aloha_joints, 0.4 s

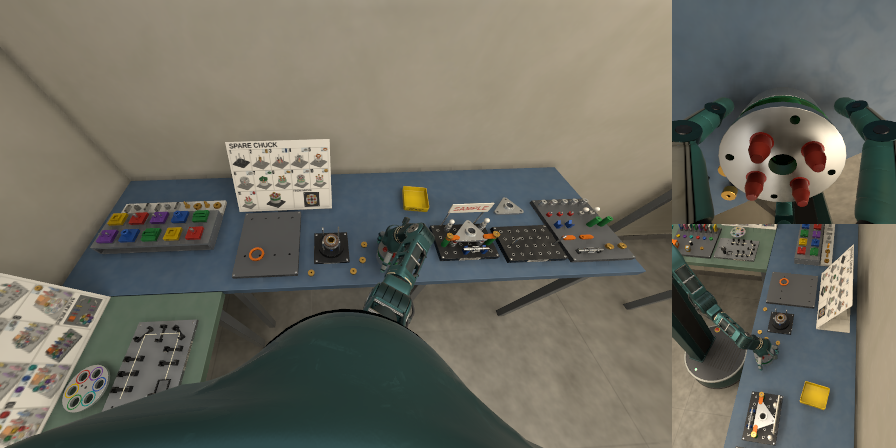R joints 23 30 56 37 -68 110, 559 -141 24, 0 0 -100, -79 -61 0, 128, tips 0 -73 153, 63 36 153, -62 36 153. Torso joints 812. Base. Head 8 54. Camera 102 10 836, 58 8 -81, 14 -99 0
[0.410, 0.527, 0.973, 0.647, -1.195, 1.926, 0.87, 0.000, -0.073, 0.153, 0.063, 0.036, 0.153, -0.062, 0.036, 0.153, 0.812, 0.000, 0.000, 0.000, 0.139, 0.951]

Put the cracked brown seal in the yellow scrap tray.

[0.412, 0.518, 1.048, 0.633, -1.248, 1.966, 0.87, 0.000, -0.073, 0.153, 0.063, 0.037, 0.153, -0.063, 0.036, 0.153, 0.812, 0.000, 0.000, 0.000, 0.138, 0.951]
